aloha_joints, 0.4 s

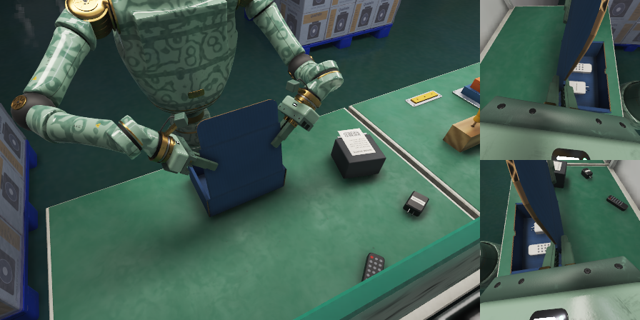R joints 64 44 -62 97 -99 63 -77, 526 -91 980, 15 77 -63, 97 1 24, 7. L joints 42 24 -23 98 106 -99 -31, 525 93 979, 16 -77 -62, -97 1 -26, 6. Torso joints 331. Base. Camera 1015 -239 1536, -62 29 -73, 43 90 -1
[0.730, 0.424, -0.400, 1.708, 1.843, -1.731, -0.547, 0.06, 1.120, 0.766, -1.081, 1.697, -1.720, 1.108, -1.338, 0.06, 0.331, 0.000, 0.000, 0.000]

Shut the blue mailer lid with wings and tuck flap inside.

[0.446, 0.390, -0.262, 1.967, 1.590, -1.551, -0.842, 0.00, 0.932, 0.885, -1.054, 1.967, -1.963, 0.781, -1.215, 0.00, 0.332, 0.000, 0.000, 0.000]
